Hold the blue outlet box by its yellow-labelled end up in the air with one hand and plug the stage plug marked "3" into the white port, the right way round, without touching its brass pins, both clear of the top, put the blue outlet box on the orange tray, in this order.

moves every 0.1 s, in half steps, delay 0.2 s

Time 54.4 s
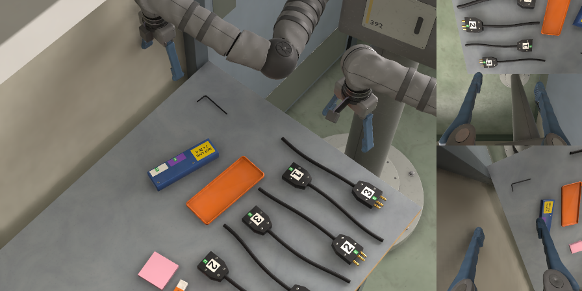C559 R450883542500600500563500422124e524846514 L568883487500600500437500577124e645825454

hold
R507504489 L505504496500496500500
R514512473502500499460 L511512488497488500460
R522518460502502499460 L519518482493476501460
R522520454503502498460 L521520481490466500460
R522520457502502496500 L519520482489460499500
R519520459502502496500 L519520482489456499500
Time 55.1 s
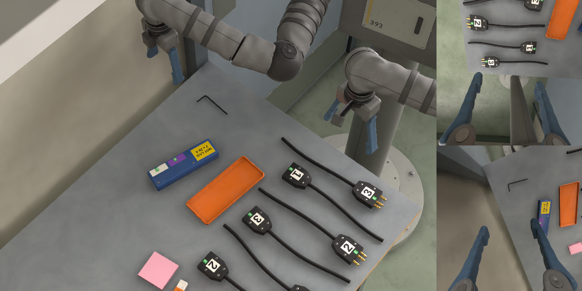C559 R453886537501600501562501422082e528847513 L570886484500600497428502569124e647826453

R520520461500504497500 L519522482487456500500
R520522461500504497500 L519522482487456500460
R521524463502502496500 L518524484487456500481
R519526462502502496500 L518524484487456500500
R519526462503502498500 L518526484487456500500e499518496
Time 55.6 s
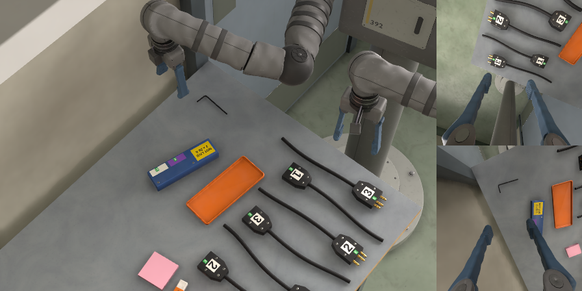C559 R457891528504600503561500421082e534848511 L575891480503599488409508540084e648827453

R520526464503504498500 L518526484487456500500
R520528464 L518528484489456499500
R520528464500502497500 L516530485487456500500
R518530465500502497500 L517530486487456500500
R518530465502502496500 L517532486487456500500
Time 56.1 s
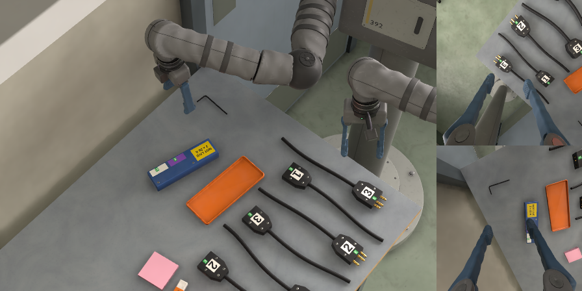C559 R462897520506600505559500419082e539851509 L578897477509598481401510506070e648831452

R518532465502504496500 L517532486487456500500
R517532466502504496500e512522498 L517534486487456500500
R515534468e508538501 L516534485487456500500
R516534469502502496500e505548503 L514534486488456502500
R515536470e505548503 L516536488490456500500
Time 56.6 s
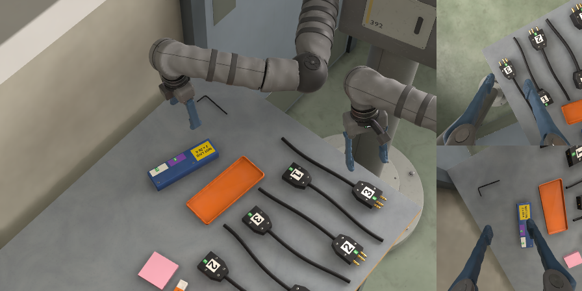C559 R466904512508599506557500418082e542855509 L582904474516596475405509472070e646834452

R516536472502502496500e504544505 L514536489487456500500
R514536473502502496500e504538505 L513536490487456500500
R513538474502504496500e504534505 L513536490487456500500
R513538474e504532505 L514538489487456500500
R514542476500504497500e504530505 L513542490489458499500e488524502
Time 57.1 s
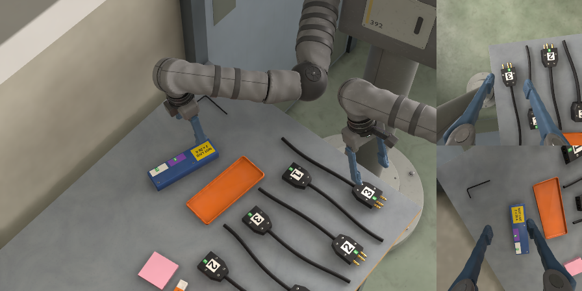C559 R469912506511599508556500417082e543864510 L585912471525593474420505440070e644840452

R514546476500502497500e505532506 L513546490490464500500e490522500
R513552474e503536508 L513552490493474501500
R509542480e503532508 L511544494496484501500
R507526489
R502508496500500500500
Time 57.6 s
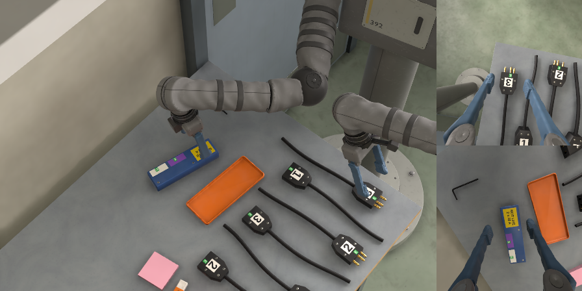C559 R472922501513599509555500416082e544872512 L588922469532591475438500422070e642846452

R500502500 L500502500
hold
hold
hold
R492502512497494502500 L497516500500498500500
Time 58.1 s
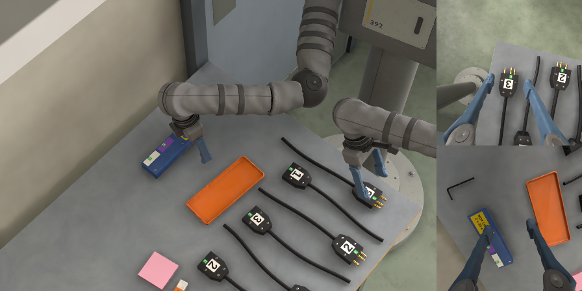C559 R472923500513599509555500416082e544873512 L588923469532591475438500421070e642847452

R483504526495488504500 L497534500500496500500
R472508542493478508500 L497554500
R465510553490472510500 L498562501500496500500
R460512559490468513500 L500556500
R459512561490468513500 L500542500
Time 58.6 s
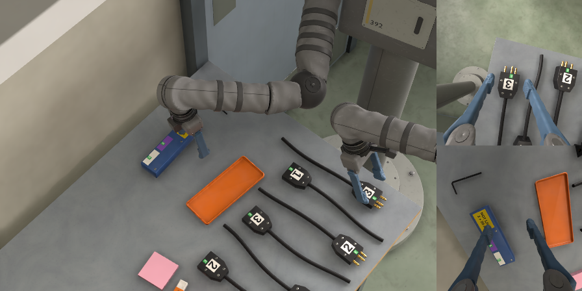C559 R468924506508599506564499423082e544877513 L588931469533591476440500420070e641852452

R466510550492472512500 L500524500
R475508540493478508500 L500512500
R485506522
R493504511
hold
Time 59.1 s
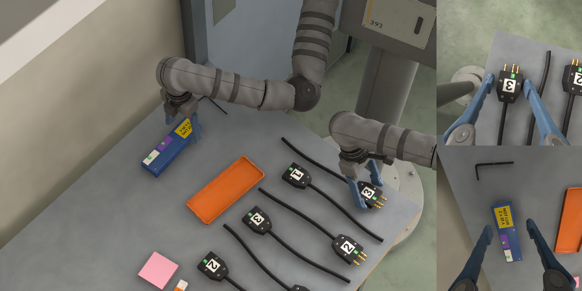C559 R461926517500600500577500437082e541885517 L588937469533591476441500420070e641856452

hold
R498524504500500500500 L500500500500500500460
R497546505500498500500 L500500500500500500460
R497558505 L500500500500500500460
R498552504
R498534501 L500500500500500500460
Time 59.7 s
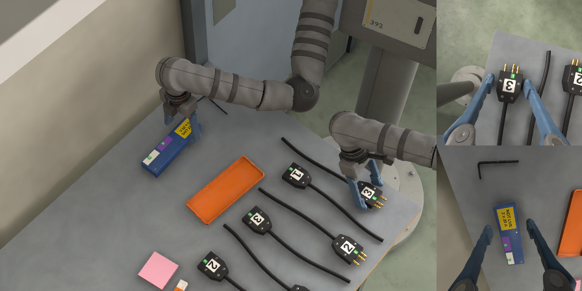C559 R461931518500600500578500437082e541890519 L588937469532591476441500420068e641856452

L500500500500500500490
L500500500500500500490
L500500500500500500490
hold
hold
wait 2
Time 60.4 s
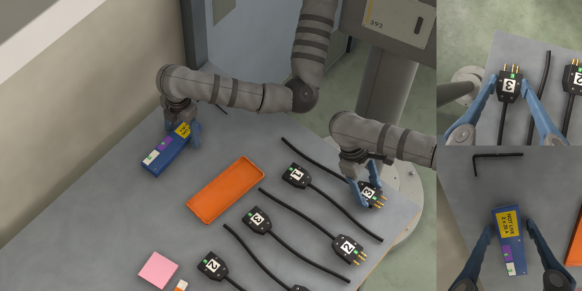C559 R460937518500600500578500438082e541892520 L588937469533592476441500420054e641856452

hold
R500500500500500500460
R500500500500500500460
R500500500500500500460
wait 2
R500500500500500500460
R500500500500500500490
R500500500500500500490
R500500500500500500490
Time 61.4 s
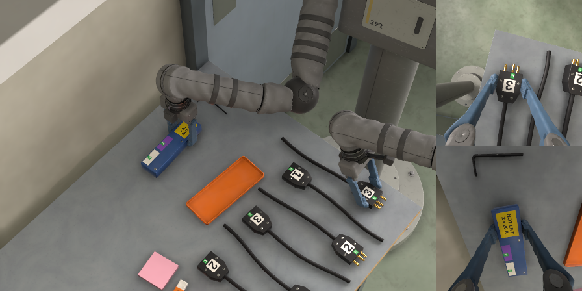C559 R460937518500600500578500438055e541892520 L588937469533592476441500420054e641856452

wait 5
R500478500 L499474498
R499454498 L495444497
R492428493 L483408495
R490414490498496501500e482452481 L475390494500498500500e487430503
R483418485500484503500e479456486 L461384493500490503500
R482426484501472504500 L454392490499480506500
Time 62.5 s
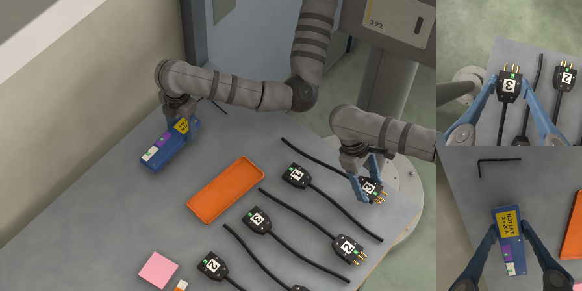C559 R460927517501600500578500438055e539886518 L586924468532592476441500420054e640847452

R481442479501462504500 L449406490501470507500
R481454479502458506500 L447420488500462510500
R481464479501456507500 L444430488502458512500
R480470478501456507500 L443438489500456513500
R481474476501456507500 L441444490501458514500
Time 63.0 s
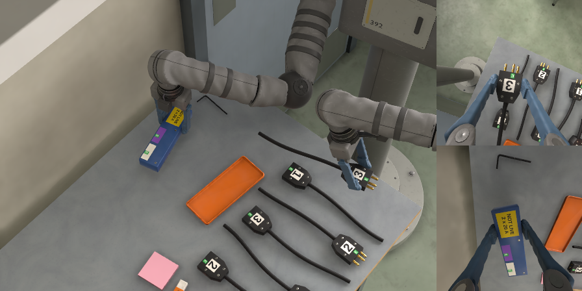C559 R455915513497600502592504462055e535880516 L575903466532593484461497408054e635836455

R481478476501456507500 L441450490503458513500
R481480476500456510500 L440454489503458513500
R484482477500456510500 L437458488503456513500e466502515
R486484476500456510500 L437462491503456513500
R487484474500456510500 L437466491504458515500
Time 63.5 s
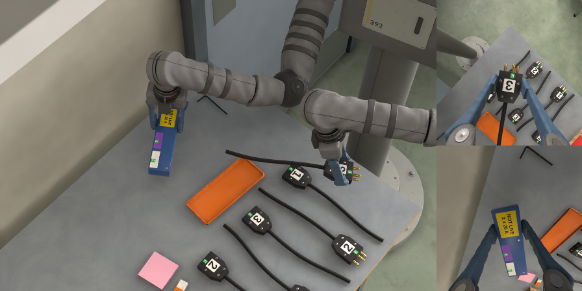C559 R451910508490600501599510495055e532881518 L561892463526596495494497400054e627834458

R486488476500458510500 L437468491504458515500e468492518
R486488476500458510500 L437472491504458515500
R487488474500456510500 L437474491506456513500
R490488472500456510500 L438480493506458513500
R492490473500456510500 L440484492506458513500
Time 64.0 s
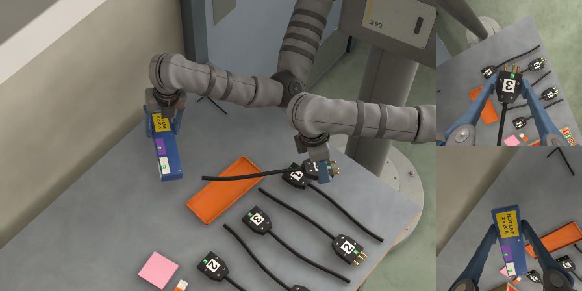C559 R448907502483599498594517529055e530884519 L547885461516598506527502404054e619833462

R494490474500458510500 L439486494504458512500
R494488474502458512500 L439488494504456512500
R496488472502458512500e490520513 L439490494504456512500
R497490474503456510500 L442492495506456513500
R500490474503456510500 L442496495506458513500
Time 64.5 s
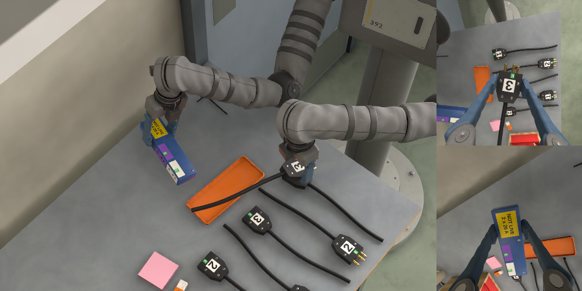C559 R447905496477597493578523558055e529888522 L534882460504599514557509418054e611835467

R501490476503456510500 L445498495507458512500
R503488475502456512500 L445500498507458512500
R504486476502458512500 L448504498506456511500
R506486475502458512500 L449506500506456511500
R509486475503458510500 L450508499506456511500
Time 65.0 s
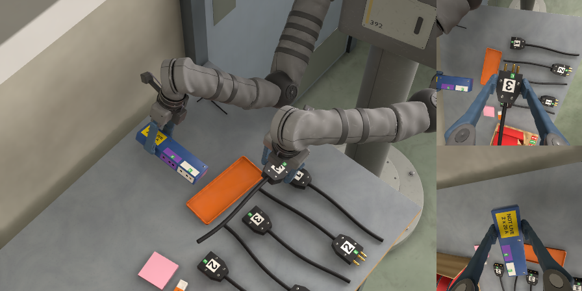C559 R447903490471595487551527582055e527892524 L521882459490598519579519442054e605839471

R510486474503456510500 L450508499507458512500
R511486476503456510500 L452510500507458512500
R514484476503456510500 L453512502506456511500
R515484478503458510500 L454516503506456511500
R517482476504458512500 L457518504507456509500
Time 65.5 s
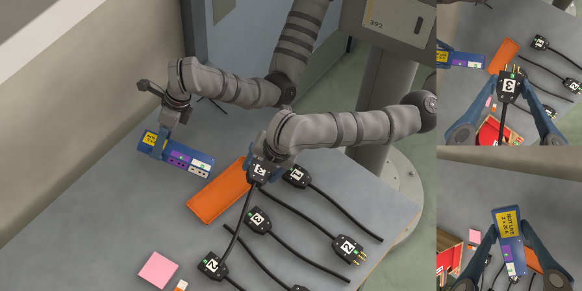C559 R450900484469593479516527595055e527894526 L509885459475595518593529475054e602844473

R518482478504458512500 L460520504507456509500
R521480475504458512500 L460522504507456509500e502532499
R529474475505458509500 L457530506507458509500e500532500
R533470471505460509500 L453536509507460509500e495532507
R538466470503470508500 L455542510505470506500e489526512
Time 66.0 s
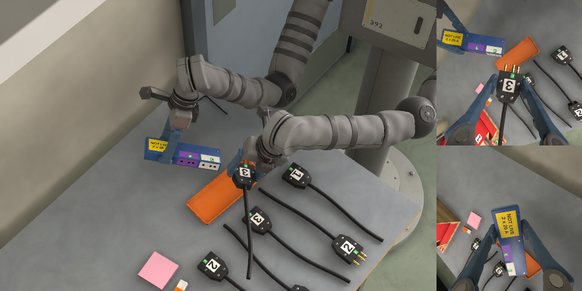C559 R454896480468591473485524596055e527895527 L501889460465593514594535506054e601851474

R536468474502482506500 L460540511502480506500e487516516
R528476483501492502500 L476528509500490503500
L490512503
hold
hold
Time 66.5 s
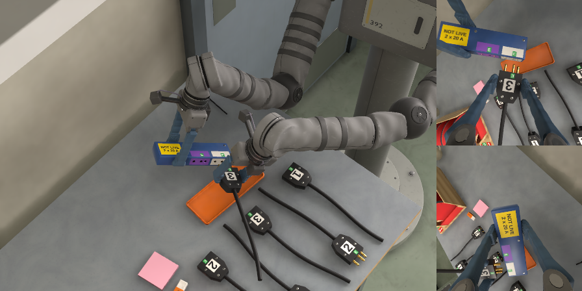C559 R460891475469590470470521593055e531893524 L493896461459591510590538521054e599854476

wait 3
L498500504
L495502509501498502500
L494504515
L495504517
L495504517
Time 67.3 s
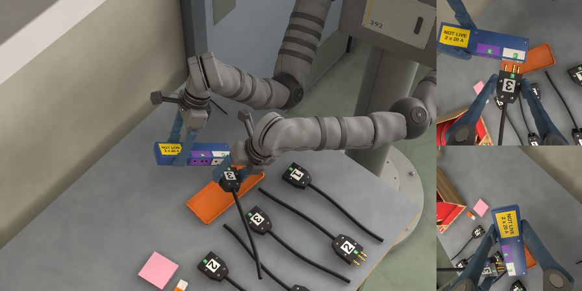C559 R460891475469590470470521593055e531892524 L493897463459591510590538521054e599855476

R502498499 L495504519
R502498496498500497500 L493504523501498502500
R502496493498504497500 L496504527
R503496490495506497500 L494504525503498500500
R506494488493508495500 L496504527504498502500
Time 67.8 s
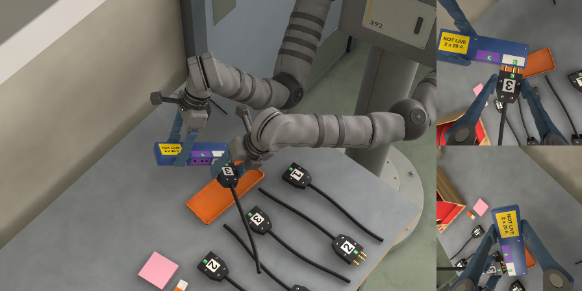C559 R460891475469590470469521593055e531892524 L492898466458590509589539523054e599857476

R504494486492512493500 L496506527505496503500
R504494486491516492500 L496506527505494503500
R505494483488520492500 L495504529507494502500
R505492483487522490500 L492504532508494504500
R506492482487524490500 L492502535508494504500
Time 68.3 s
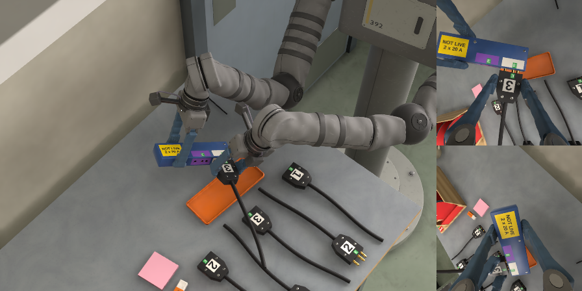C559 R460891474470590470472522594057e530892523 L492899469456589509587540528054e600860475

R508492481487526490500 L490504536507492505500
R509494483486526488490 L489504537507494505500e503510500
R511494481486524488490 L487504536507494505500e502506499
R512494480486522488490 L486502534505500503500
R514494479487518490490 L485500532
